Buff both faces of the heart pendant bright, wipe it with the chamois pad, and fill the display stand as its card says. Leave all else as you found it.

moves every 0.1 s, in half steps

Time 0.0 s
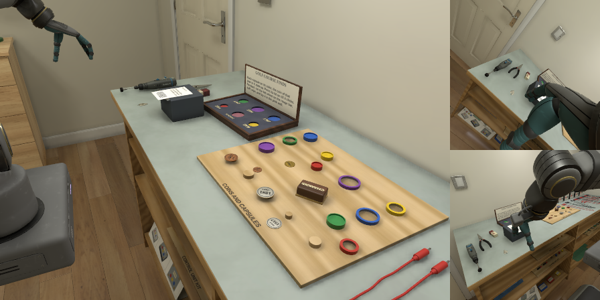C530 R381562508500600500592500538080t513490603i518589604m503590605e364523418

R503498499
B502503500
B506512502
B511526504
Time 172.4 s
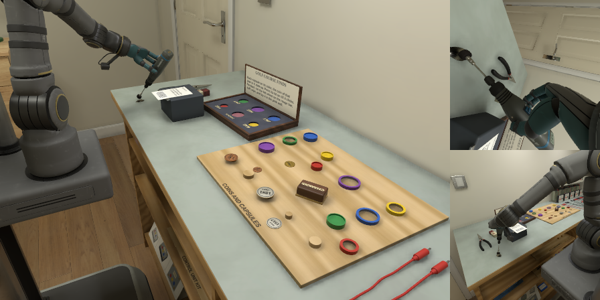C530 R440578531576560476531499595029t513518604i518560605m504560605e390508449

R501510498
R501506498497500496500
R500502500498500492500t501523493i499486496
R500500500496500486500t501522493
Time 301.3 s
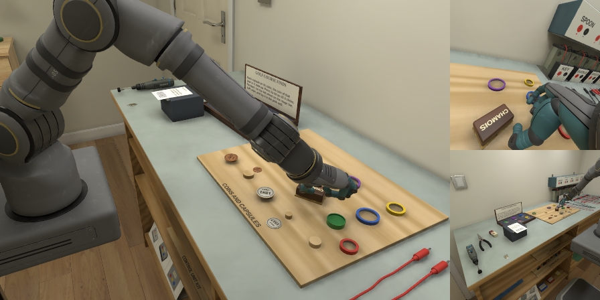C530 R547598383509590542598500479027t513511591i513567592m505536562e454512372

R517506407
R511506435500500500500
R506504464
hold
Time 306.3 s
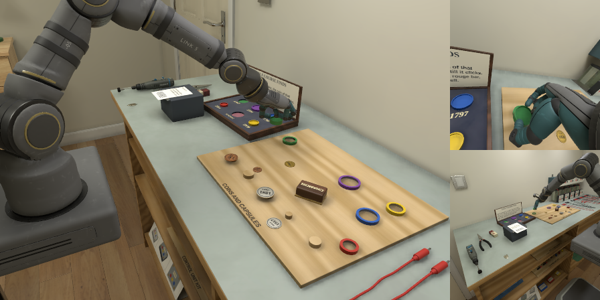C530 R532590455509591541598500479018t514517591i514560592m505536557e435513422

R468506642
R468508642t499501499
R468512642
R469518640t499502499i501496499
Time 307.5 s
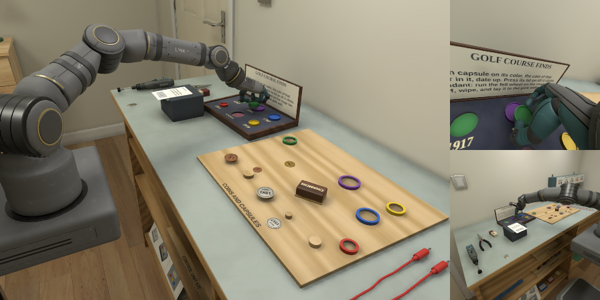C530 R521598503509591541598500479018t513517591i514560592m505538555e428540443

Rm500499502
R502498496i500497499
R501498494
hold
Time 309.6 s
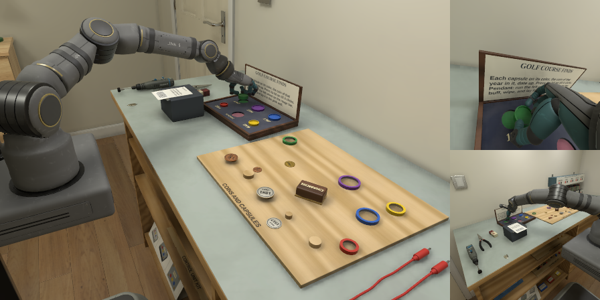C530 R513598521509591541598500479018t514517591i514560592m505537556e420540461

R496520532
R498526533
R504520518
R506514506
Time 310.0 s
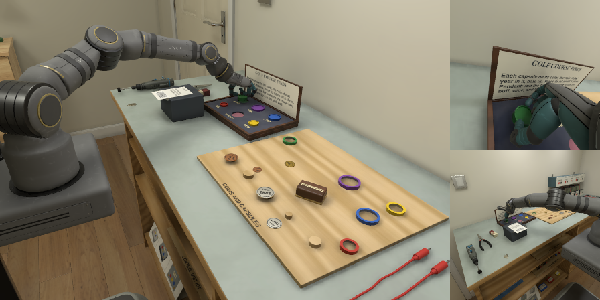C530 R513601525509591541598500479018t514517591i514560592m505537556e422545462

R505508498
R504508497
R502506496
R502506496
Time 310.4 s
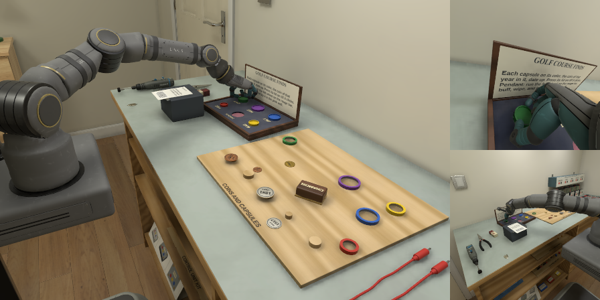C530 R514603525509591541598500479018t514517591i514560592m505537556e422546462

Rt500501500
R501502498i500499500
Rt500499500i500501500
Rt500498500i500502500
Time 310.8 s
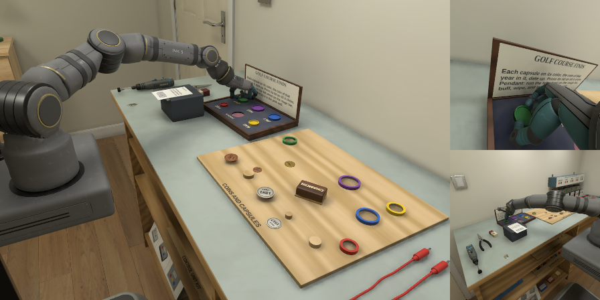C530 R514603525509591541598500479018t514517591i514560592m505537556e422546462

Rt500497500i500503500
Rt500499500i500503500m500500502
Rm500500504
Ri500501499m500500505
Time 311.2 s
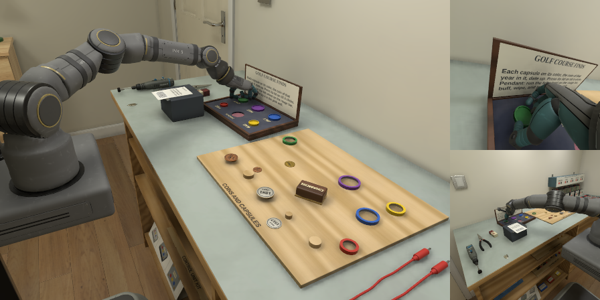C530 R514603525509591541598500479022t513515591i514563592m505536559e422546462

hold
hold
R501490498m500500501
R500480491t499497500i499503500
R496474457500506500500t499496500i499504500
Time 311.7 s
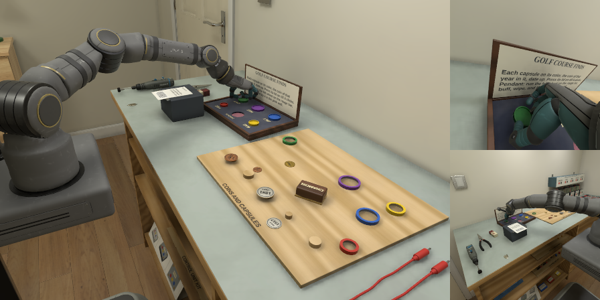C530 R514603525509591541598500479022t514515591i514563591m505536562e422545462

R490474415500510500500
R481480380500514500500
R477486362500514500500
R476494357500514500500
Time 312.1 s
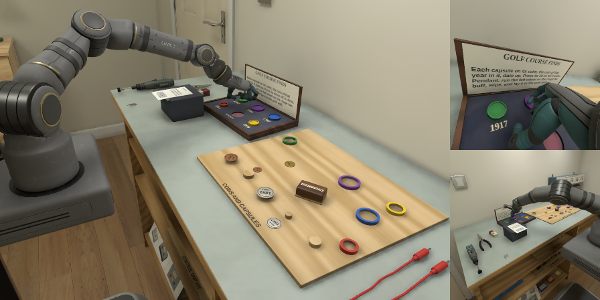C530 R512599510512590541596500473027t513511591i513567591m505536562e415533460

R476496355499512502500
R476498355499512502500
R478498356499512502500
R477500358499512502500
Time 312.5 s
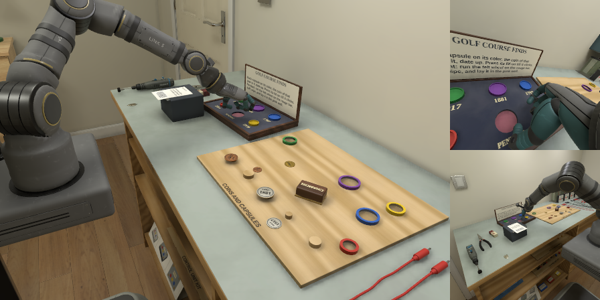C530 R508598487514590541594500467027t513511591i513567591m505536562e411519452

R479500359500510500500
R479500359500510500500
R480500357498510499500
R477502358497510501500
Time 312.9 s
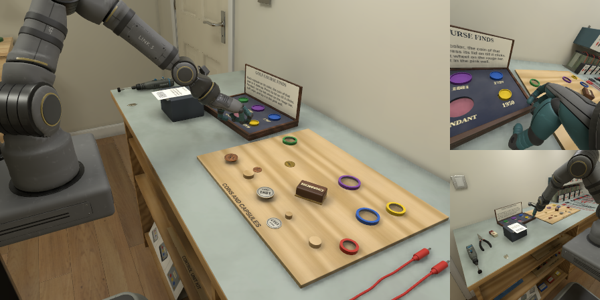C530 R505598465517590540592500462027t513511591i513567591m505536562e412508441

R479504359499512502500
R479504359499512502500
R480504361500514500500
R480504373500516500500
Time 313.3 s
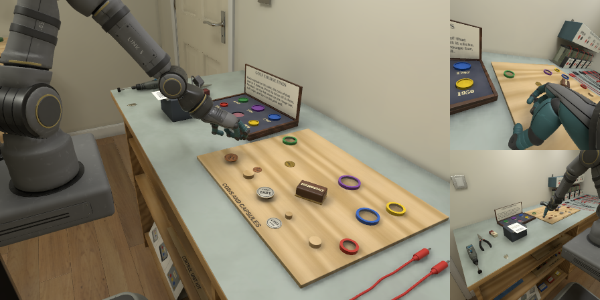C530 R501599443519590538590500456027t513511591i513567591m505536562e415500426

R482506390500518500500
R489508416499516502500
R493508442499512502500
R498506467
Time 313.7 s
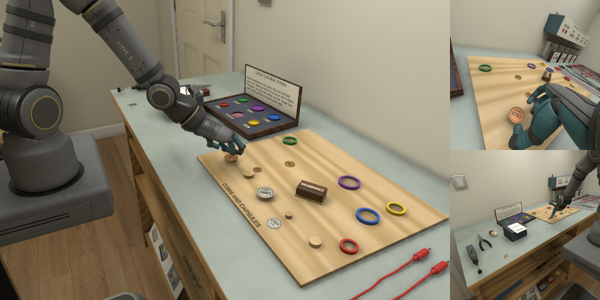C530 R499599428522590537586500449027t513511591i513567591m505536562e416497419

hold
hold
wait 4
R502502501
hold
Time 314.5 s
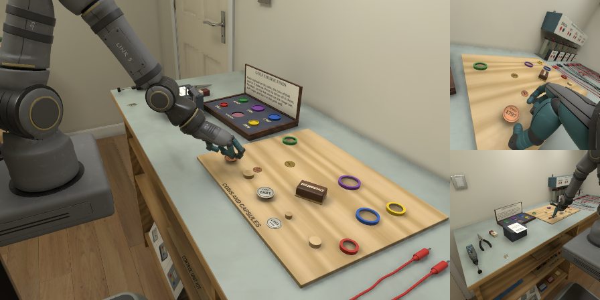C530 R499600426522590536585500447027t513511591i513567591m505536562e416497418

hold
hold
hold
R511508513t500502500i500499500
R521518525t501505499i501496499m500500499
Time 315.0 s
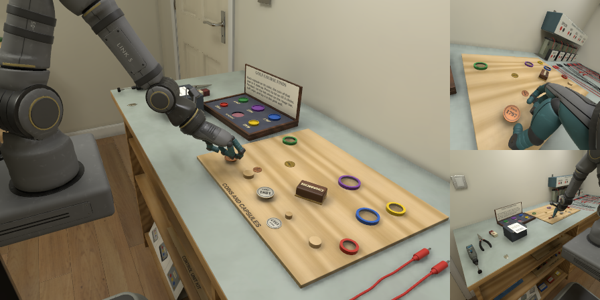C530 R499600426522590536585500447027t513512591i513567591m505536562e417498419

R521524528t500502500i500499500m499500500
R515524518
R505516507m500500501
R502510501t500499500
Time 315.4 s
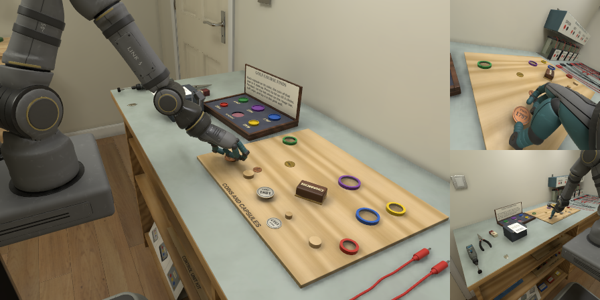C530 R502604429522591536585500447024t513514591i513566591m505536562e421500423

hold
hold
hold
Rt500502500i500497500
Rt501504500i501495500
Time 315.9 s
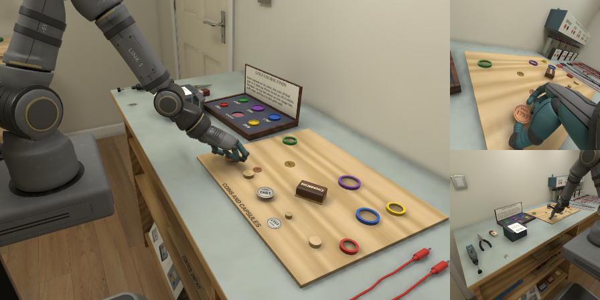C530 R502605429522590536585500447025t513513591i513566591m505536563e421501423

Rt501504500
Ri501495500
hold
Rt500502500
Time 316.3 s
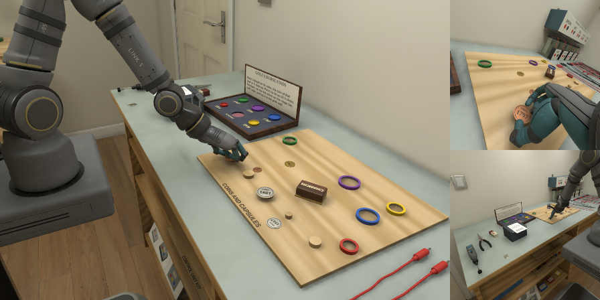C530 R502605429522590536585500447017t514517591i514559591m505536563e421500423

Rt500502500
Rt500499500
Rt500501499i500497499m500500499
Rt500502499i500496499m500500497
Rt500504499i500495499
Rm500500497
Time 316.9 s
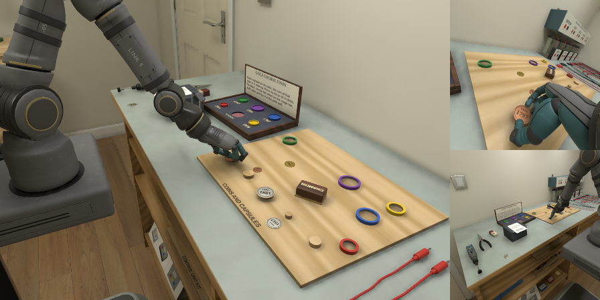C530 R502605429522590536585500447017t514518591i514559591m505536561e421500423

Rm500500497
R501494498
R501486498m500500497
hold
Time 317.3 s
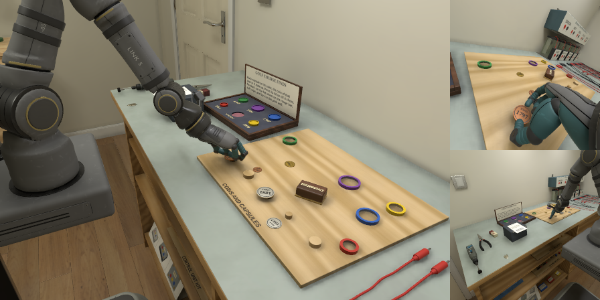C530 R502604429522590536585500447017t514518591i514559592m505536557e420500423

hold
R502496501i501495498m500501498
hold
hold
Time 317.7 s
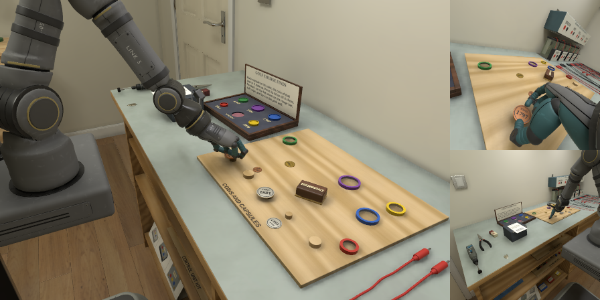C530 R502603429522590536585500447017t514518591i514559592m505537555e420500423

hold
R521488532500494500500
R543478567500490500500
R562474600500486500500
R569478613500486500500
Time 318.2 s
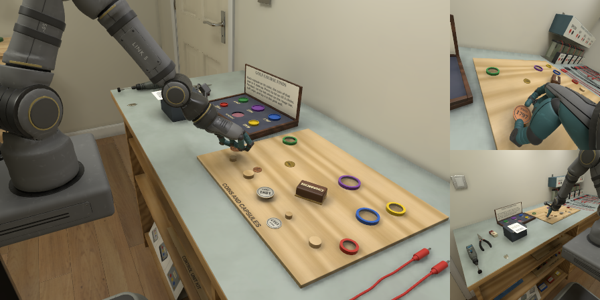C530 R505601435521590537586500450018t514518591i514559592m505537554e420502427

R570484618500486500500
R570488618501486498500
R570494618501486498500
R570496618501488498500
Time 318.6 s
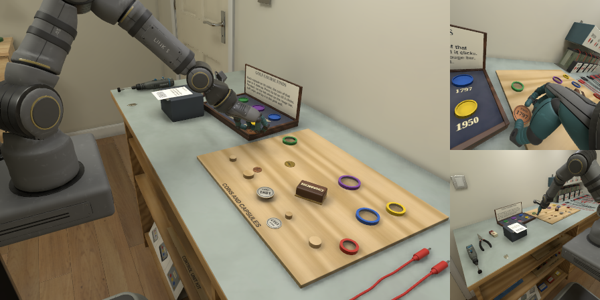C530 R516598454518591538590500456018t514518591i514559592m505537554e423509437

R573498617501488498500
R571500616500488500500
R565502606500484500500
R557504592500484500500
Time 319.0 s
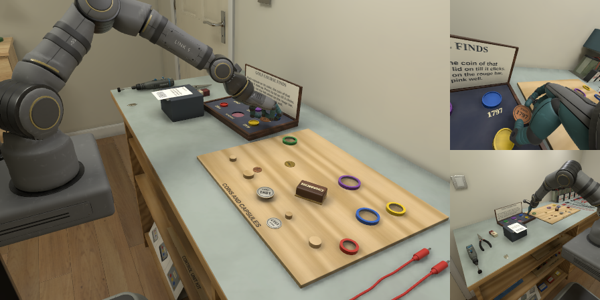C530 R529598475515591539593500464017t514518591i514559592m505537554e429520446

R542506569501484498500
R530508546
R517506523
hold
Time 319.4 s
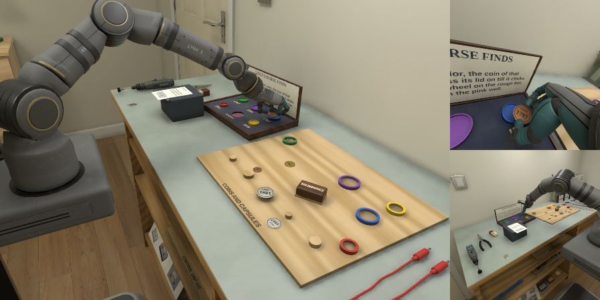C530 R534600484513591540595500470017t514518591i514559592m505537554e434527448

R504500502
hold
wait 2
R501500498500498500500
R500500500
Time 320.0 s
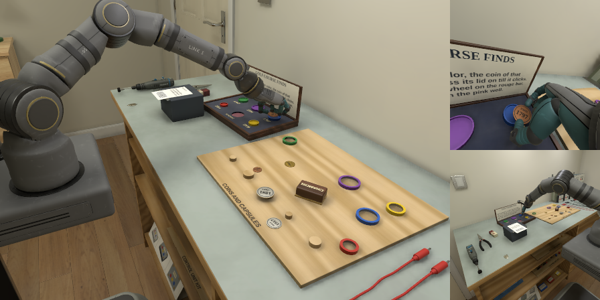C530 R535600485513590541595500470017t514518591i514559592m505537554e435527448

R502506513
R504512525
R507514524
R508514515
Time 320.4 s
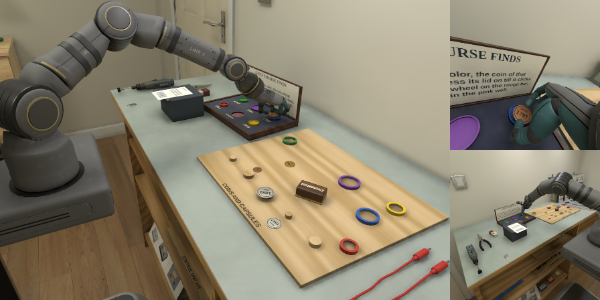C530 R535601488513591540596500471017t514518591i514559592m505537554e435530449

R507508504
R505508498
R505504498
R504504497t500502499i501496499
